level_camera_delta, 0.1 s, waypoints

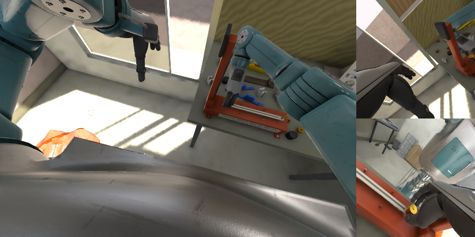R 209 476 314, -3 100 -9, -37 -9 -92, 32, tips 15 23 124, 24 70 125, 6 70 126. L -77 253 292, 0 100 0, -24 0 -97, 96, tips 15 12 123, 21 -106 124, 4 -106 125. Base. Camera 1360, 0 90 43, 100 0 0

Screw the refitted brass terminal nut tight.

R501500501500501499496t500503500i500497500m500496499 L500500500 B500500500
